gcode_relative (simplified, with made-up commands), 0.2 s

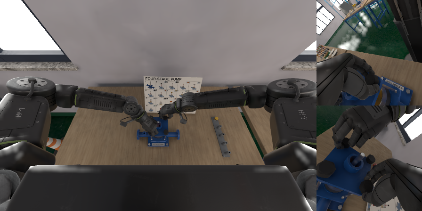R 400 -43 1025, -1 -1 -100, 26 97 -2, 20, tips 7 23 104, 20 56 105, 4 55 104, -8 34 50, -18 33 46. L 316 45 1023, 1 1 -100, 52 86 1, 21, tips 15 -24 104, 21 -57 105, 5 -57 105, -8 -34 51, -18 -33 46. Base. Head 0 57. Camera 126 0 1589, 54 0 -84, 0 -100 0

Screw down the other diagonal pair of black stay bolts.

T1 G91 G1 X0.8 Y-0.4 Z0.4 A0.2 B-0.2 C-22.5 S4.8
T1 M100 (thumb) -0.7 -5.2 2.0
T1 M100 (index) 0.3 3.1 0.8
T1 M100 (middle) 0.7 3.0 1.1
T1 M100 (ring) 0.0 -0.1 -1.0
T1 M100 (little) -0.2 0.1 -1.4
T2 G91 G1 X0.0 Y-1.1 Z0.0 A0.1 B0.3 C-22.3 S5.6
T2 M100 (thumb) -1.7 4.7 2.0
T2 M100 (middle) 0.4 -1.1 0.1
T2 M100 (ring) 0.1 0.1 -1.2
T2 M100 (little) -0.3 -1.1 -1.4
